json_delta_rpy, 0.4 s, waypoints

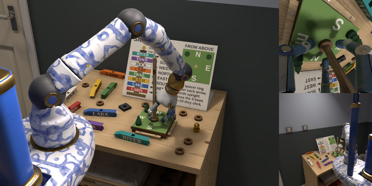R 477 -211 817, 2 42 -91, -1 91 42, 50, tips 0 -33 146, 29 17 146, -29 17 147. Base. Camera -708 -616 1666, 80 32 -51, 37 -93 -2

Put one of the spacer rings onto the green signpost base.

{"arm": {"position": {"x": -0.6, "y": -3.8, "z": 2.6}, "rotation": {"roll": 0.2, "pitch": 0.1, "yaw": 0.1}, "grip": 0.41, "thumb": {"thumb_x": 0.0, "thumb_y": -13.6, "thumb_z": 2.9}, "index": {"index_x": 0.6, "index_y": 0.3, "index_z": 0.3}, "middle": {"middle_x": -0.5, "middle_y": -0.1, "middle_z": -0.2}}, "base": {"forward": -0.1, "left": 0.0, "turn_left": 0.0}}
